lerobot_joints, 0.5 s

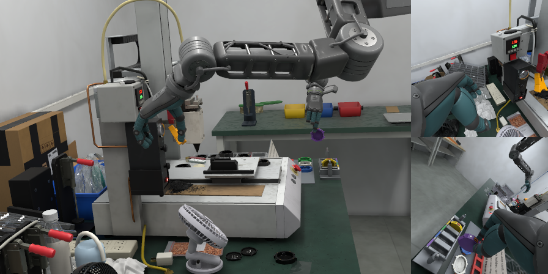R joints 61 59 -120 88 -38 38 44, 315 -277 160, 9 14 -99, -44 90 9, 2, tips 15 35 125, 16 58 126, 7 45 67, -10 41 59. L joints -40 30 63 94 78 -66 -17, 230 690 367, 16 -29 -94, -88 -48 0, 60, tips 15 -9 125, 21 -84 125, 5 -84 125, -13 -85 122. Torso joints 621. Base. Camera -522 1488 629, 60 -76 -24, -79 -61 -7
{"right_j1.pos": 60.7, "right_j2.pos": 58.9, "right_j3.pos": -120.3, "right_j4.pos": 88.3, "right_j5.pos": -38.1, "right_j6.pos": 37.8, "right_j7.pos": 44.3, "right_grip.pos": 2, "right_thumb_x.pos": 15.1, "right_thumb_y.pos": 34.5, "right_thumb_z.pos": 124.9, "right_index_x.pos": 15.7, "right_index_y.pos": 57.8, "right_index_z.pos": 126.4, "right_middle_x.pos": 6.5, "right_middle_y.pos": 44.7, "right_middle_z.pos": 66.6, "right_ring_x.pos": -9.8, "right_ring_y.pos": 41.1, "right_ring_z.pos": 59.1, "left_j1.pos": -39.8, "left_j2.pos": 30.2, "left_j3.pos": 63.1, "left_j4.pos": 94.3, "left_j5.pos": 77.6, "left_j6.pos": -66.4, "left_j7.pos": -17.2, "left_grip.pos": 62, "left_thumb_x.pos": 14.7, "left_thumb_y.pos": -9.3, "left_thumb_z.pos": 124.6, "left_index_x.pos": 21.1, "left_index_y.pos": -83.8, "left_index_z.pos": 125.1, "left_middle_x.pos": 4.5, "left_middle_y.pos": -83.9, "left_middle_z.pos": 125.1, "left_ring_x.pos": -12.7, "left_ring_y.pos": -85.0, "left_ring_z.pos": 121.7, "t1.pos": 620.7, "forward.pos": 0.0, "left.pos": 0.0, "turn_left.pos": 0.0}

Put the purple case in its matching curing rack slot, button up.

{"right_j1.pos": 50.2, "right_j2.pos": 54.2, "right_j3.pos": -116.8, "right_j4.pos": 75.9, "right_j5.pos": -33.2, "right_j6.pos": 40.5, "right_j7.pos": 34.5, "right_grip.pos": 0, "right_thumb_x.pos": 15.1, "right_thumb_y.pos": 42.6, "right_thumb_z.pos": 122.9, "right_index_x.pos": 16.7, "right_index_y.pos": 49.8, "right_index_z.pos": 124.0, "right_middle_x.pos": 6.5, "right_middle_y.pos": 44.6, "right_middle_z.pos": 66.4, "right_ring_x.pos": -9.8, "right_ring_y.pos": 41.1, "right_ring_z.pos": 59.1, "left_j1.pos": -39.8, "left_j2.pos": 30.1, "left_j3.pos": 63.1, "left_j4.pos": 94.3, "left_j5.pos": 77.6, "left_j6.pos": -66.3, "left_j7.pos": -17.2, "left_grip.pos": 62, "left_thumb_x.pos": 15.0, "left_thumb_y.pos": -9.4, "left_thumb_z.pos": 124.6, "left_index_x.pos": 21.1, "left_index_y.pos": -84.0, "left_index_z.pos": 125.1, "left_middle_x.pos": 4.5, "left_middle_y.pos": -84.1, "left_middle_z.pos": 125.1, "left_ring_x.pos": -12.8, "left_ring_y.pos": -85.3, "left_ring_z.pos": 121.7, "t1.pos": 620.7, "forward.pos": -0.2, "left.pos": 0.2, "turn_left.pos": 0.0}
